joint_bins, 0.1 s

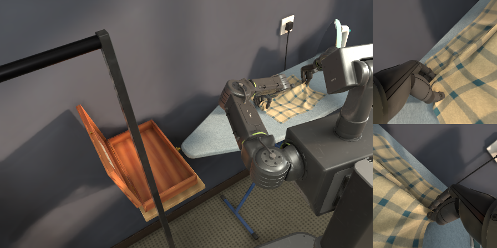R joints 101 55 -112 81 86 -42 19, 634 -321 41, 0 0 -100, 98 20 0, 0, tips 13 28 104, 19 41 105, 4 40 106, -11 38 102, -23 39 92. L joints 98 -1 -113 76 64 -71 98, 584 -71 12, 0 0 -100, -98 -20 0, 21, tips 13 -19 105, 18 -53 106, 4 -53 105, -11 -47 103, -23 -55 92. Torso joints 672. Base. Camera -351 504 880, 73 -14 -67, -28 -95 -11

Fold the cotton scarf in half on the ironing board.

128 128 128 128 128 128 128 0 128 128 128 128 128 128 128 128 128 128 128 128 128 128 128 128 128 128 128 128 128 128 13 128 128 128 128 129 128 128 129 127 128 129 128 128 129 128 128 128 128 128
